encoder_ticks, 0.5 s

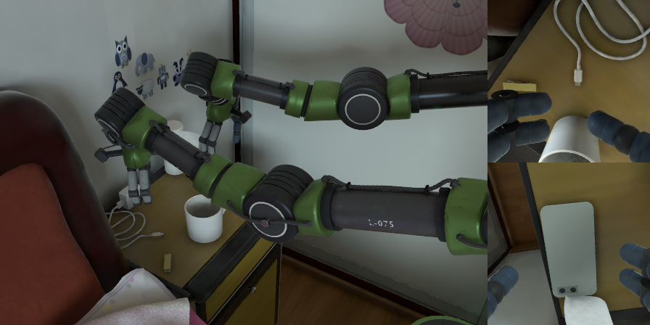R joints -19 71 29 -40 -112 -77, 750 -54 115, 1 0 -100, 7 100 0, 83, tips 0 -51 145, 12 49 147, -12 49 147. L joints 1 63 45 28 -91 131, 782 197 114, -14 7 -99, 58 -81 -14, 26, tips 0 22 129, 12 -21 131, -12 -21 131. Torso joints 240. Camera 128 825 827, 44 -69 -58, -84 -54 -1
1826,2854,2375,1597,775,1168,83,0,-51,145,12,49,147,-12,49,147,2063,2767,2564,2365,1008,3536,26,0,22,129,12,-21,131,-12,-21,131,240

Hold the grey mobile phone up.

1826,2852,2367,1600,783,1175,83,0,-51,145,12,49,147,-12,50,147,2063,2764,2556,2365,1017,3531,26,0,22,130,12,-21,131,-12,-21,131,188
